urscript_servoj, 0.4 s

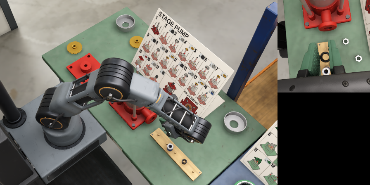R joints 50 36 99 27 83 27, 365 -237 151, 0 70 -71, 100 0 0, 19. Torso joints 498. Base. Camera -99 -590 1254, 36 39 -85, 76 -65 2
servoj([0.8807, 0.6223, 1.7229, 0.4687, 1.4567, 0.4739])
rq_move(203)
set_torso([0.498])
set_base([0.000, 0.000, 0.0000])

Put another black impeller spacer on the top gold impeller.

servoj([0.7572, 0.3434, 1.9053, 0.5412, 1.5032, 0.6011])
rq_move(214)
